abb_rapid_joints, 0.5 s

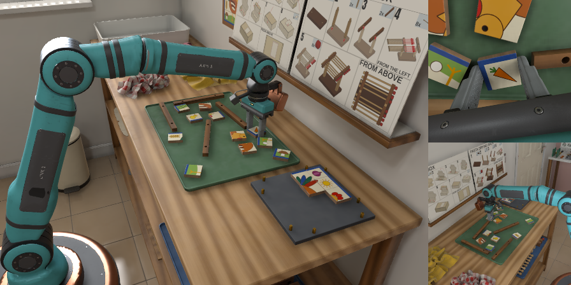R joints 15 18 85 0 77 -14, 810 -204 20, 0 0 -100, 3 100 0, 48. Camera 69 -945 646, 51 67 -55, 80 -61 0
MoveAbsJ [15.2,18.2,85.0,-0.1,76.6,-13.6], vmax, fine, tool0;
g_MoveTo 47.5;

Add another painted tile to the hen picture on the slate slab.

MoveAbsJ [16.3,17.9,82.4,0.0,79.5,-17.2], vmax, fine, tool0;
g_MoveTo 45.5;
